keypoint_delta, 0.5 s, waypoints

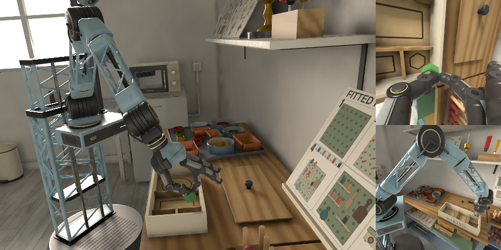R -21 469 810, 47 88 4, 88 -47 4, 0, tips 0 -11 175, 30 102 174, 0 9 177, -30 95 177. Camera 604, -2 30 95, 100 6 0

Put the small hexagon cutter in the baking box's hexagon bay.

R495559501493504494493505494t500511495i500507496m500483492r500500499
